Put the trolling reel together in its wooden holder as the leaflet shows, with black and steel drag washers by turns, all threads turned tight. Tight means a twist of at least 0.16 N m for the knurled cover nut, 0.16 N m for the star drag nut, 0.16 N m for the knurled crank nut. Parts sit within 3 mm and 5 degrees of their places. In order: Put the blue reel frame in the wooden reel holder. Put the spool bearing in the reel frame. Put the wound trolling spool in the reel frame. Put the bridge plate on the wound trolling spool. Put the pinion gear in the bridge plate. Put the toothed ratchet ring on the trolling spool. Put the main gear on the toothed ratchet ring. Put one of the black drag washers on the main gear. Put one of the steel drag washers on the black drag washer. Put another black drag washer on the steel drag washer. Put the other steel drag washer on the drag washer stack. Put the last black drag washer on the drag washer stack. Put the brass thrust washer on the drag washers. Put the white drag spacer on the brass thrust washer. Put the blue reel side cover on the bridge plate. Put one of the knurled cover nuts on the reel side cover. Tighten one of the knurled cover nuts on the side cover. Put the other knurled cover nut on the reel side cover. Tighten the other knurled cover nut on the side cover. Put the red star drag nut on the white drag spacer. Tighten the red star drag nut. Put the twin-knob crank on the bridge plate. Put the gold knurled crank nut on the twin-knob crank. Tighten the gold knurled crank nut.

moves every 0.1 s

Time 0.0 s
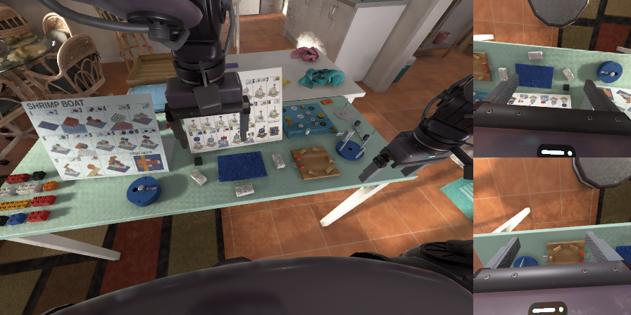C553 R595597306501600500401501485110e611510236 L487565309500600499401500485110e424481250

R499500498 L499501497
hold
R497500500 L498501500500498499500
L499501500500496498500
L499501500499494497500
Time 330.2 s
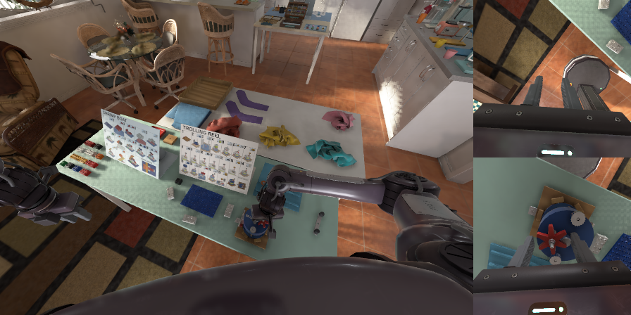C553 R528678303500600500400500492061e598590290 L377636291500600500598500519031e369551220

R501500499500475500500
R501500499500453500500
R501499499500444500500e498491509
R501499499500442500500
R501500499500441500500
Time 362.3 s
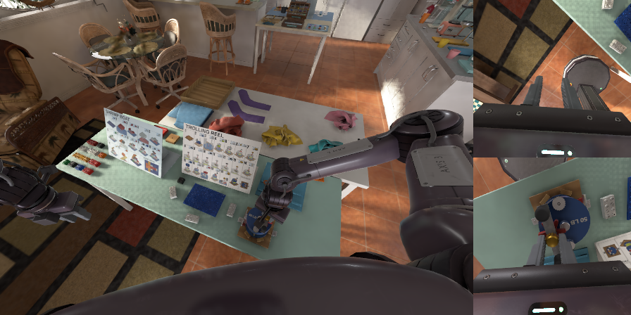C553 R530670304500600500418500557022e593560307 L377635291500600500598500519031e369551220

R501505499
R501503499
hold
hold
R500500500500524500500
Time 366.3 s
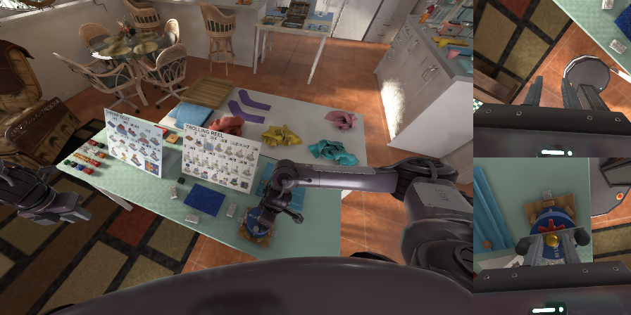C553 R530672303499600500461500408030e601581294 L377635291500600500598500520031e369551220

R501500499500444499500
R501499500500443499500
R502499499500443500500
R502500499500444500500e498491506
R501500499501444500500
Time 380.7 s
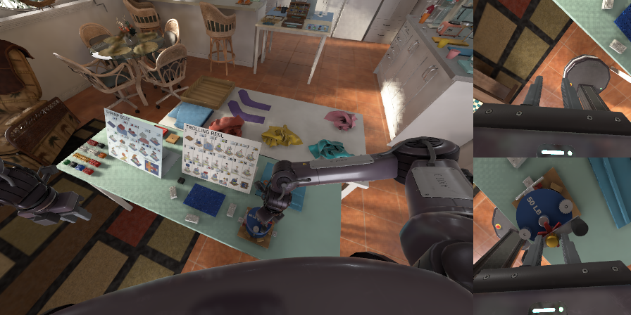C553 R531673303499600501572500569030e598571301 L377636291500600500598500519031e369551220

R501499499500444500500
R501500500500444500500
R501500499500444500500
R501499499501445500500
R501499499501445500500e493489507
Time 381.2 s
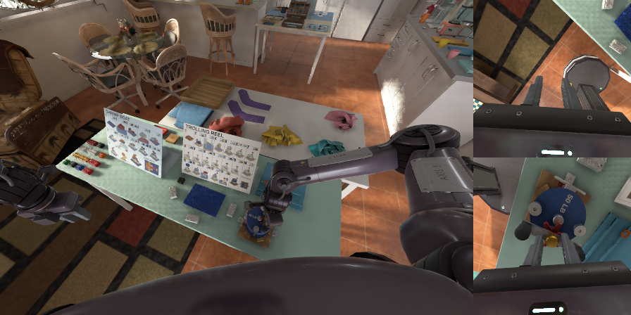C553 R531673303499600500486499599030e596566304 L377635291500600500598500520031e369551220

R501500499500444499500
R501500499500448499488
R501499499500468500500
R502499499500489501500
R502500499
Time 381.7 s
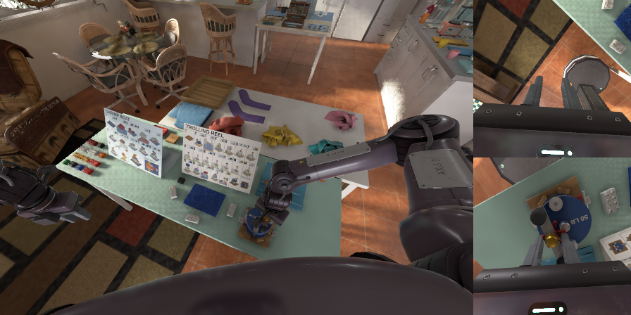C553 R531672303499600500424499565029e594562306 L377635291500600500598500520031e370551220

R502500499500500500500
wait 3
R501500499500500500496
hold
hold
R501500499500524500500
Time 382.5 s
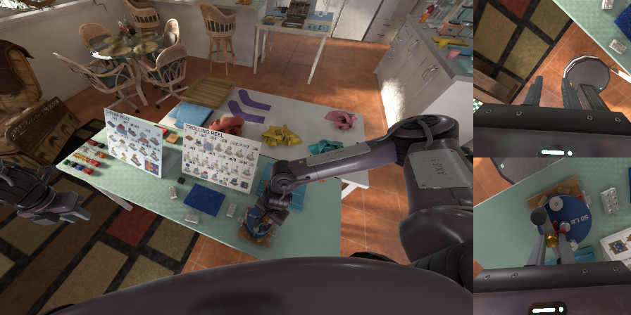C553 R531673303499600500424499565021e594562307 L377635291500600500598500520031e369551220

R501500499500547500500
R501500499500555501500
R501500499500556501500e504508495
R501500499500556501500
R501500499500555500500
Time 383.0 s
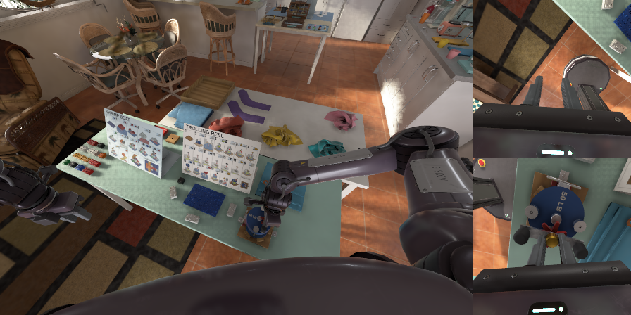C553 R531673303500600501512499599021e596567304 L377635291500600500598500520031e369551220

R501500499500556500500
R501500499500556501500
R501500499500556501500
R501500499500556501500e502506496
R501500499500556501500
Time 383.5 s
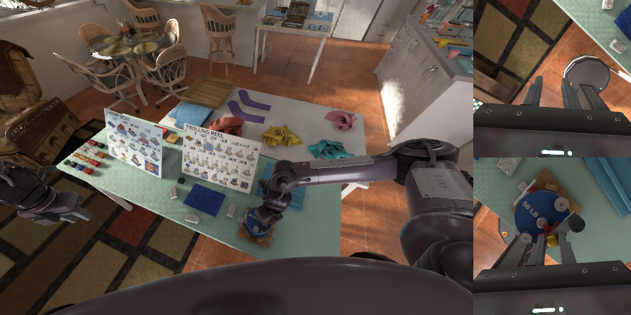C553 R531673303500600501588500548021e599572300 L377636291500600500598500520031e369551220

R501500499500555501500
R501500499499555501500
R501500499499556501500
R501500499500556500500e500507497
R501500499500556500500
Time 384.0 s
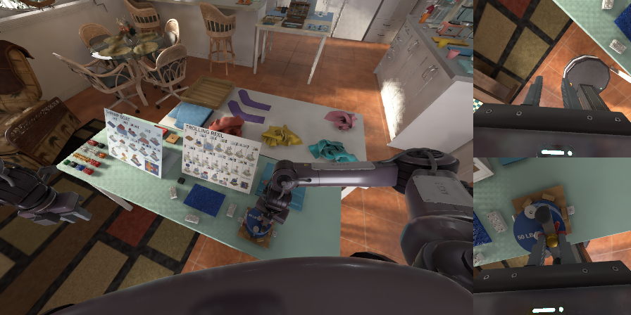C553 R531673304500600500579500438021e600577297 L377636291500600500598500520031e369551220

R501500499500556500500
R501500499500556501500
R501500499500556501500e501506496
R501500499500555500500
R501500499500555500500
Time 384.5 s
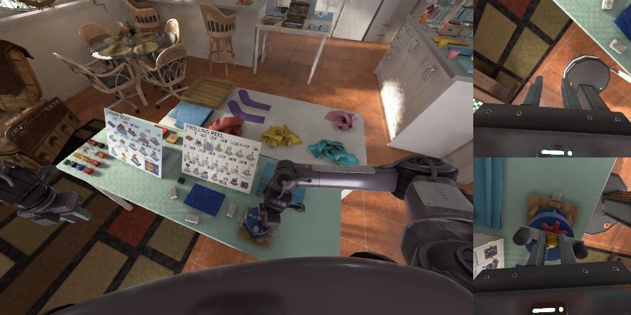C553 R531673304500600500485500401021e601580295 L377635291500600500598500519031e369551220

R500500499500556501500
R500500499500556501500e500506496
R501500499500556501500
R501500499500556501500
R501500499500552501510
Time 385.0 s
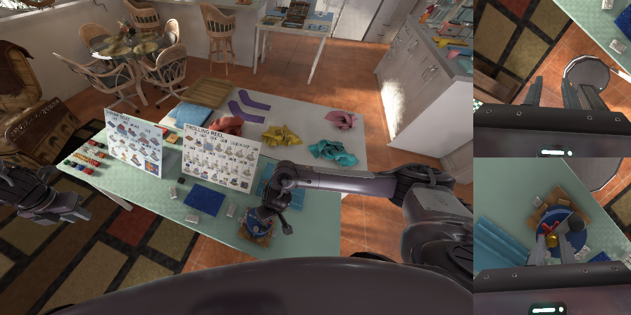C553 R531673304500600501406500465021e601585292 L377635291500600500598500520031e369551220

R501500499500532501509
R501500499500511501500
hold
R500499499500496500500
R500499499500477500500e498495506
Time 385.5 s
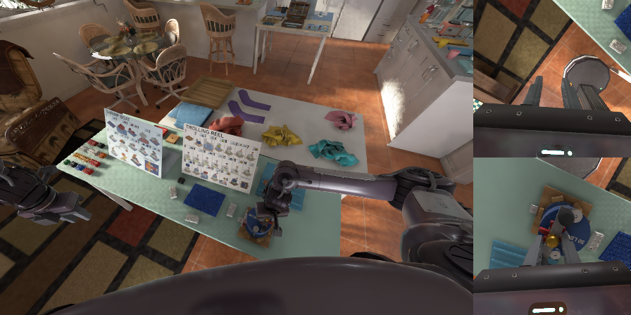C553 R531673303500600501400500491030e601586291 L377635291500600500598500520031e369551220

R501500499500455500500
R502500499500446500500
R501499499500445500500
R501499499500444500500
R501500499501444500500e497490508
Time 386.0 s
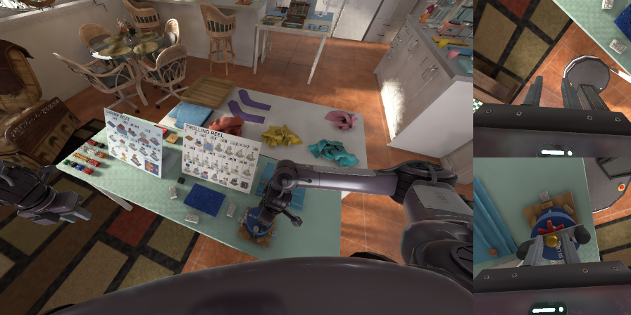C553 R531673304499600500450500413030e601582293 L377635291500600500598500520031e369551220

R501500499501444500500
R501499500500444500500
R501499499500444499500
R501500499501445500500
R501500499501445500500
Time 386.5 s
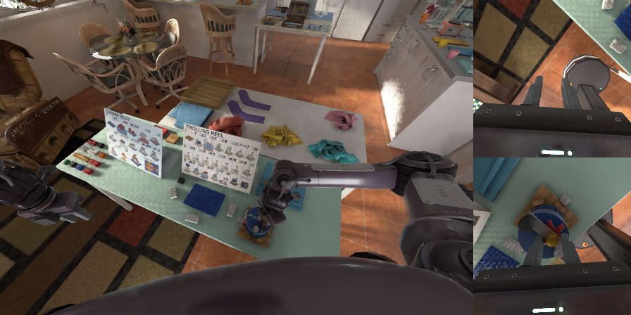C553 R531673303499600500551501414030e600578296 L377635291500600500598500520031e369551220

R502500499500444500500
R501499499500444500500e496491507
R501499500501444500500
R501499499501444500500
R501500499500445500500
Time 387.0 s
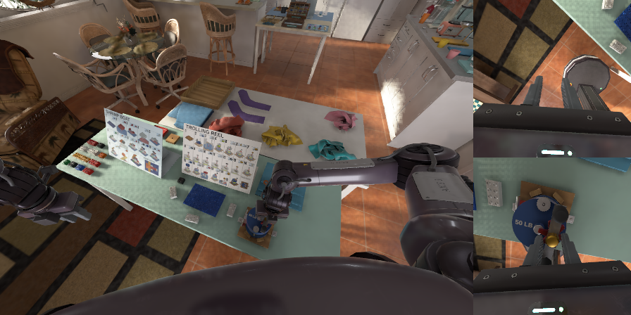C553 R531673303499600501600501503030e599574299 L377635291500600500598500520031e369551220

R501500499500445499500e495491508
R502500500501444500500
R501499499500444500500
R502499499500445499500
R501499499500445500500e495490507
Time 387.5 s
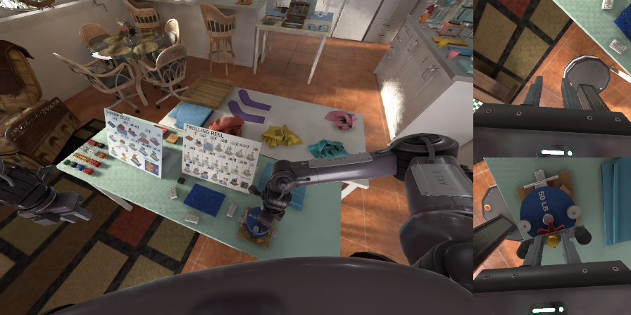C553 R531673303500600500547500588030e597570302 L377636291500600500598500520031e369551220

R501500499500444500500
R501500499500444500500
R501500499500444500500
R501499499500444500500e493489507
R501499499500448500482
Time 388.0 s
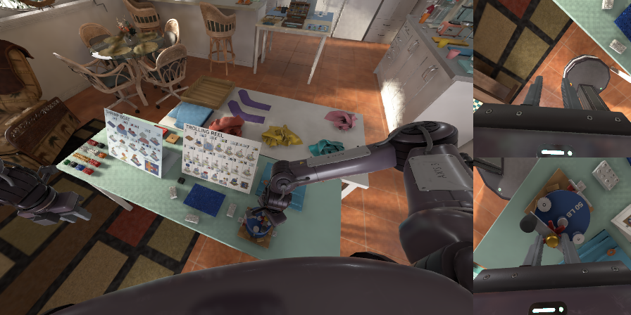C553 R531673303500600500446500584030e594564306 L377635291500600500598500520031e369551220

R501500499500468500500
hold
hold
hold
hold
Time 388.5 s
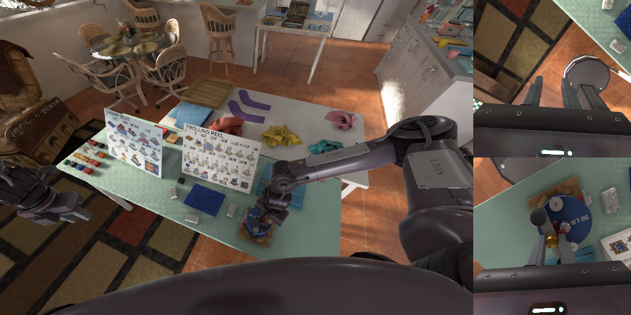C553 R531673303500600500425500566021e593563307 L377635291500600500598500520031e369551220

hold
hold
R501499499500523500500
R501499499500546500500
R501499499500555501500e505508495
R501499499500555501500
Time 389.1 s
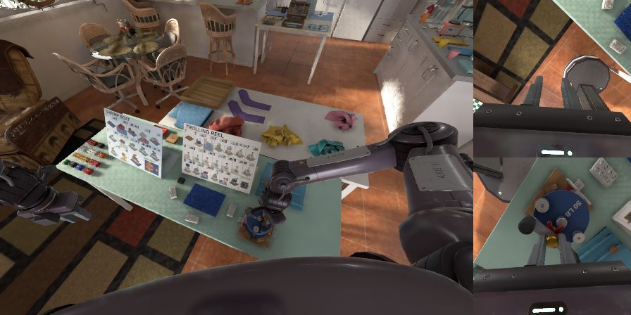C553 R531673303500600500470500595020e595565305 L377635291500600500598500519031e370551220

R501499499500555500500
R501499499500556500500
R501499499500556501500
R501499499500556501500
R501499499500555500500e501506497
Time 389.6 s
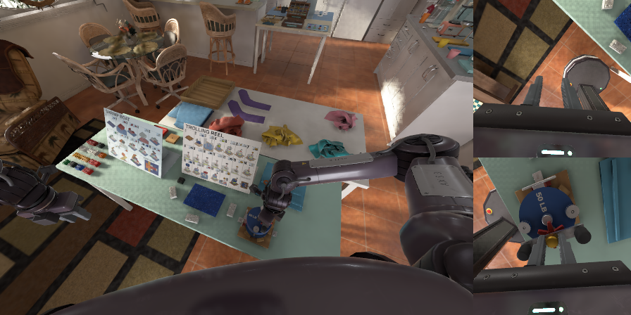C553 R531673303500600500568500573020e598571301 L377635291500600500598500520031e369551220

R501499498500555500500
R501499498500556501500
R501499498500556501500
R501499498500555501500
R501499498500555501500
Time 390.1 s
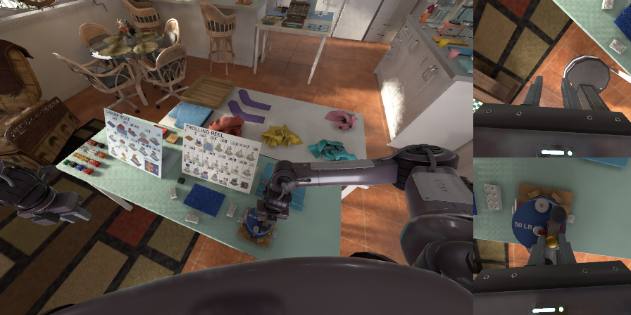C553 R531673303500600501597500477020e600575298 L377635291500600500598500520031e369551219

R501499498499555501500e500505497
R501499498499556501500
R500499498500556501500
R500499498500555501500
R500499499500555501500
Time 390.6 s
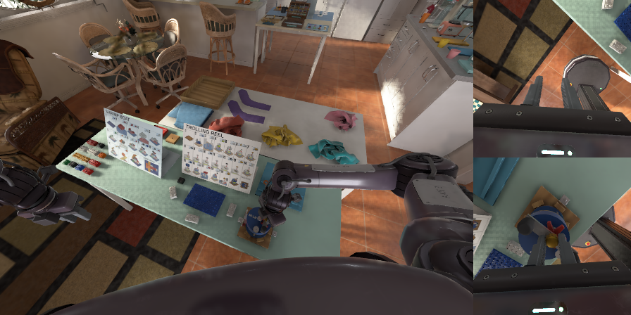C553 R531673303500600501528501404020e601579295 L377635291500600500598500520031e369551219

R500499499500556501500e500505497
R500499499500556501500
R500499499500555501500
R500499499500556501500
R501499499500557501500
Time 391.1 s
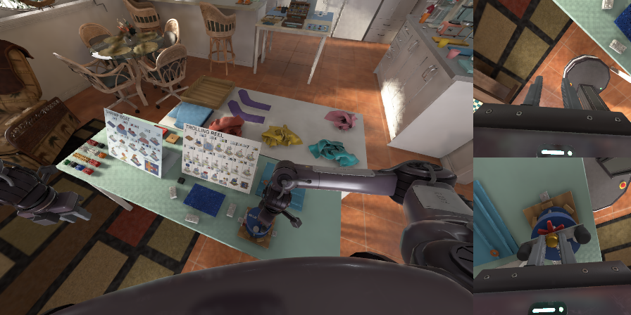C553 R531673303500600501431500427022e601583292 L377635291500600500598500520031e369551220

R501500498499557500500e499506497
R501500499499552500500
R500500499500533501500
hold
R501500499500503500500
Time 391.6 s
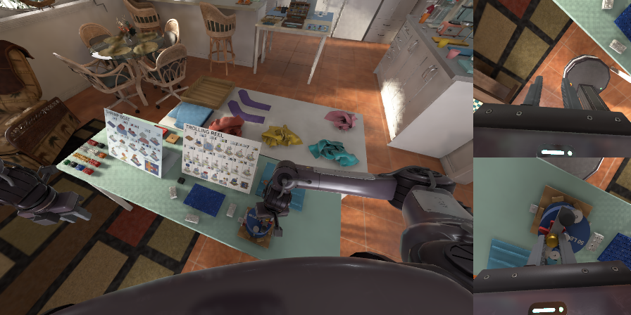C553 R531673304500600501401500490021e601585291 L377635291500600500598500520031e369551220

hold
hold
R501500499500501500510
R501500499500501500508
hold
hold
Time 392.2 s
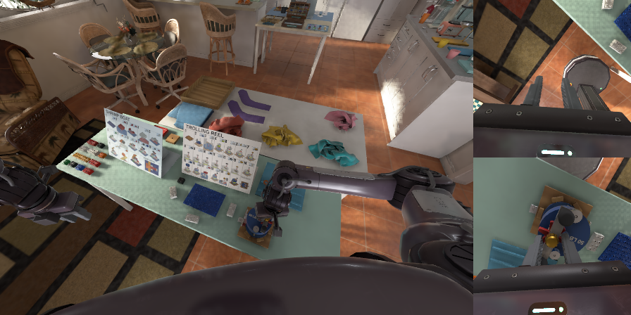C553 R531673303500600500400500491031e601585291 L377635291500600500598500520031e369551220

R501497499
R501484499e500487509
R501473499500497500500e501475516
R502476500500482500500e500469518
R505484498500468500500e500468515
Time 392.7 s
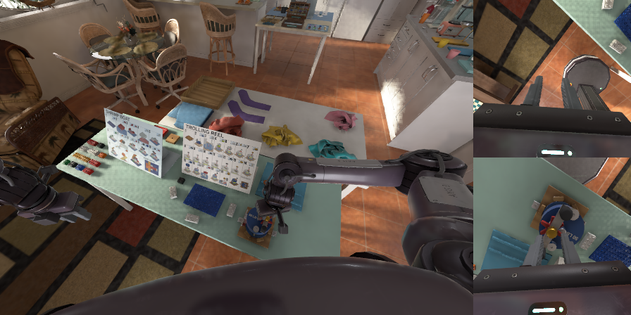C553 R531664303500600500404500473029e602576296 L377635291500600500598500520031e369551220

R513482496500470500500e507471505
R521476494500482500500e516472495
R524478493500504500500e519477489
R521483493500522500500e517485487
R514489495499528500500
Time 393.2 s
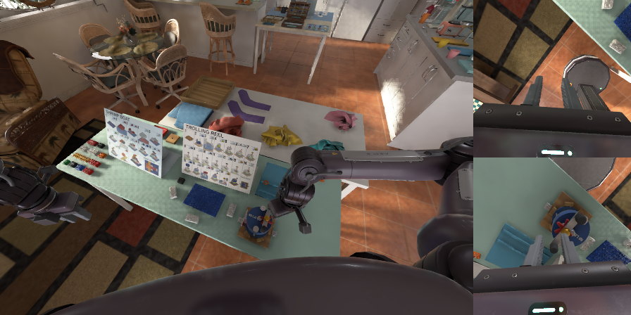C553 R540654301499600501404500472029e610563293 L377635291500600500598500520031e369551220

R507494498499525500500
R503498499500515500500
hold
hold
hold
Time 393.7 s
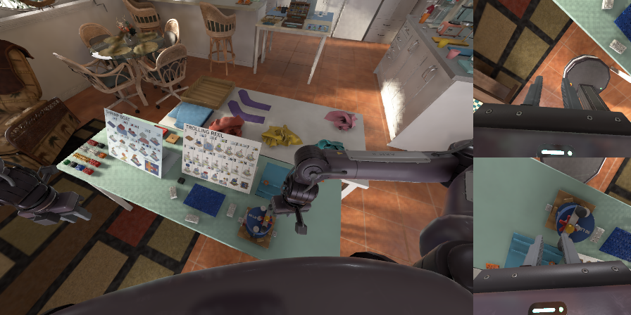C553 R542653301500600500400500490029e612563291 L377636291500600500598500520031e369551220

hold
hold
hold
hold
hold
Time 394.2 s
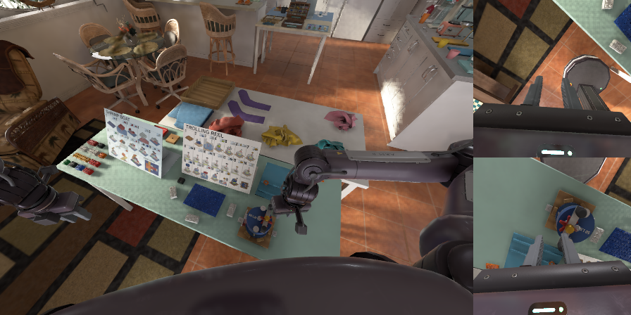C553 R542653301500600500400500490029e612563291 L377636291500600500598500520031e369551220

hold
hold
hold
hold
hold
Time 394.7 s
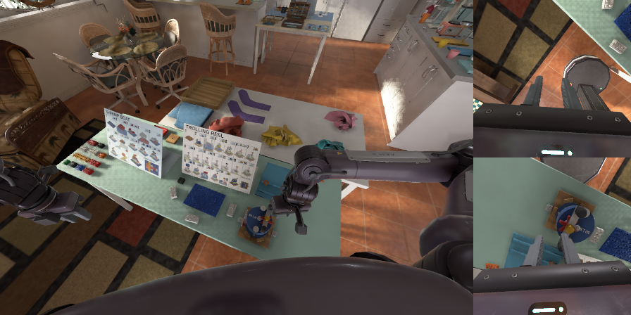C553 R542653301500600500401500490029e611563291 L377636291500600500598500520031e369551220

done
